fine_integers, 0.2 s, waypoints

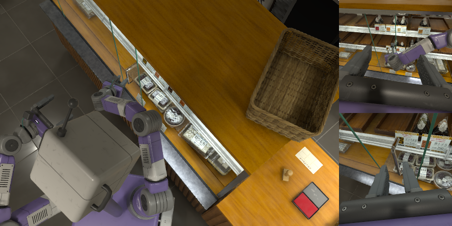R 599 103 443, 81 -22 -54, -26 -97 0, 30. L 277 234 781, 82 -50 -29, -56 -81 -20, 94. Camera -137 -215 1922, 37 3 -93, 15 -99 3
59865,10268,44344,26280,-3509,14428,3017,27653,23370,78052,22052,-8705,17400,9400

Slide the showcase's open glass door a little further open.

62053,9760,42945,26314,-3460,14429,3017,27683,23377,78047,22054,-8704,17398,9400
